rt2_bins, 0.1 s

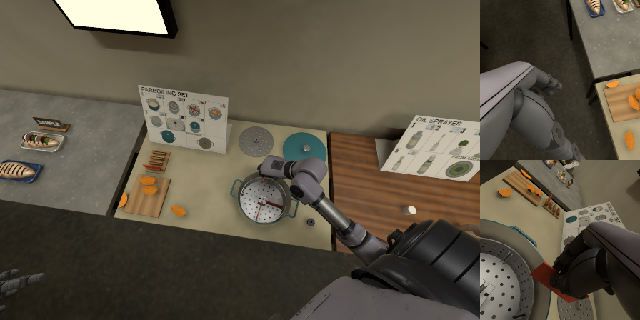R 365 -270 194, 18 -3 -98, 81 57 13, 0, tips 15 40 124, 21 53 125, 5 53 125, -12 43 55, -28 40 51. L 426 385 446, 3 -51 -86, -47 -77 44, 96, tips 15 12 123, 26 -105 124, 5 -106 125, -16 -106 122, -40 -102 103. Base. Head -35 66. Camera 209 -34 933, 33 -23 -91, -57 -82 0

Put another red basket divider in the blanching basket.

0 120 130 118 131 138 128 255 128 128 128 128 128 128 128 128 128 128 128 128 128 128 128 128 128 128 128 128 128 0 128 128 128 128 128 128 128 128 128 128 128 128 128 128 128 128 128 128 128 128
